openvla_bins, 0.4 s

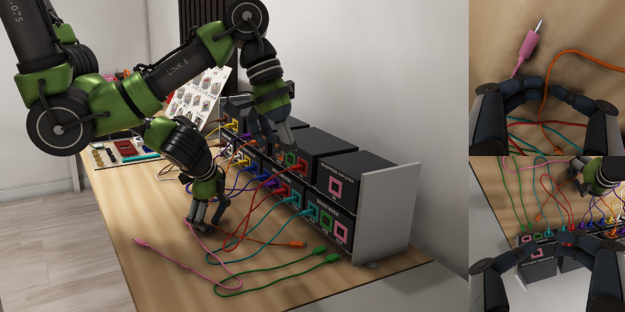R 72 -12 808, 9 77 63, -45 -53 72, 24, tips 0 -21 130, 12 20 131, -12 20 131. L -56 172 1023, 3 94 34, 61 -29 74, 10, tips 0 14 128, 12 -14 130, -12 -14 131. Base. Camera 1305, 0 -93 -36

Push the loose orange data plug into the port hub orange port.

128 128 128 128 128 128 49 128 128 128 128 128 128 128 128 128 128 128 127 128 128 128 6 128 125 128 128 133 127 128 132 128 128 128 128
